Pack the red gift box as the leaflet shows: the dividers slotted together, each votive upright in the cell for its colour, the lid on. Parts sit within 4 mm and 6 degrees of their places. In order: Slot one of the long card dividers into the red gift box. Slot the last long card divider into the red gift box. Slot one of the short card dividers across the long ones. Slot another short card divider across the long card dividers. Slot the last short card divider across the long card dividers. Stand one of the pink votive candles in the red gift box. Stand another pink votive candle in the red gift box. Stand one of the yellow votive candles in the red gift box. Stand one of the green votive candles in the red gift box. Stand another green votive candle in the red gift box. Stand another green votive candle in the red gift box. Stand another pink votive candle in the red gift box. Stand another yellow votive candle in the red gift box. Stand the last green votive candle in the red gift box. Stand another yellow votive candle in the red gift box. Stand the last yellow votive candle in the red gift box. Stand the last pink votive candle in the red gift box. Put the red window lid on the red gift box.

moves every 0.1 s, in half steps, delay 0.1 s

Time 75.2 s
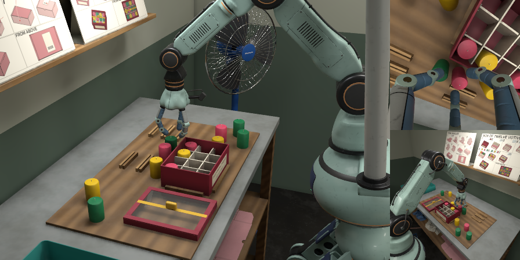C526 R482666592500600500457500410045t500470646i527515646m474515646e549551575

R485512533500524500500
R491506517500512500500
hold
R500500500
hold
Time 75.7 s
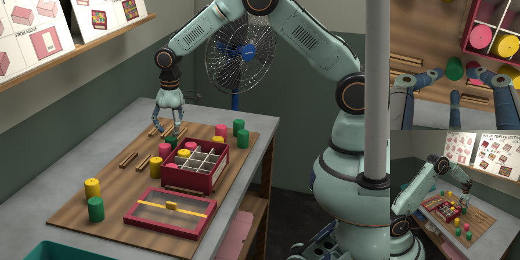C526 R479668598500600499443500418045t500469646i527515646m474515646e547554577

R500502500t500496500i504502500m496502500
R498516502
R498530502502500500500
R498536502
R498532500
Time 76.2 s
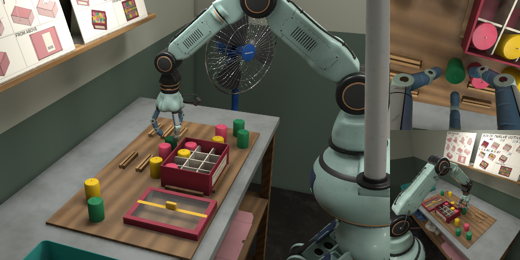C526 R479673598500600500443500418053t500466646i530517646m470517646e545557578

R500518502
hold
hold
hold
Rt500504500i496498500m504498500
hold
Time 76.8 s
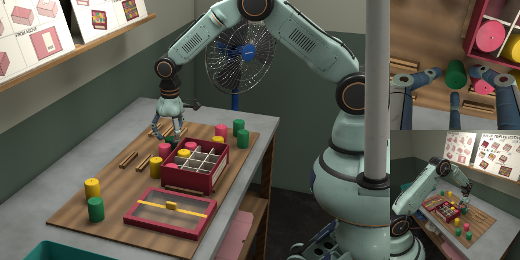C526 R479675598500600500443500418052t500466646i530517646m470517646e544558578

hold
Rt500504500i496498500m504498500
Rt500504500i496498500m504498500
Ri496498500
Rt500504500i499500500m504498500
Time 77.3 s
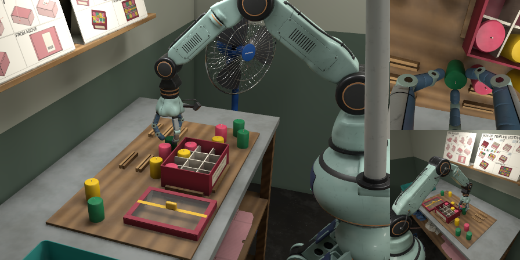C526 R479675598500600500443500418040t500473646i525514647m476514647e544558578

R500502500t500504500i501501500m499500500
Rt500499500i499499500m501500500
Rt500503498i491495497m507496497
Rt500508496i485491494m514492494
Rt500513495i482490492m517490492
R500490500i484491493m516491493
R500470500
R500448500
